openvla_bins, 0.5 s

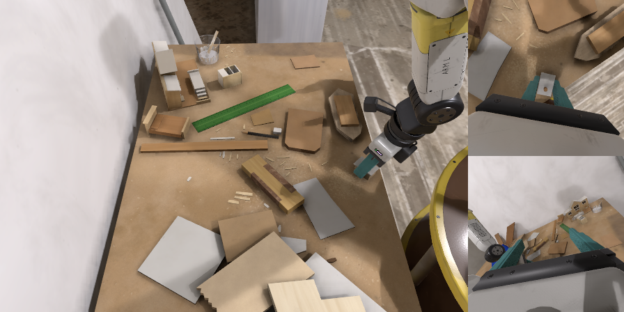R 401 -364 848, -90 43 -3, -24 -44 86, 110. L 306 25 872, -14 48 87, 74 -53 41, 33. Camera 714, -3 -64 -77

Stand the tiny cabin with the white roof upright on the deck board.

128 128 128 128 128 128 255 127 117 115 128 128 128 1
